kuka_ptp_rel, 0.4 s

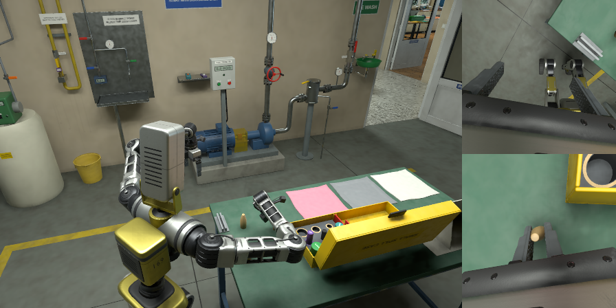R joints 77 43 -81 105 -125 87 80, 520 -196 39, 41 -14 -90, -33 -95 0, 19. L joints 114 51 -83 104 -68 110 47, 390 221 252, 0 0 -100, -21 -98 0, 110. Torso joints 366. Base. Camera -441 -740 1037, 66 57 -49, 64 -77 -2

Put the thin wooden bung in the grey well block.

R: PTP_REL {A1 2.52, A2 0.05, A3 1.74, A4 0.26, A5 2.68, A6 2.68, A7 -1.16}
R: GRIP(0.0)
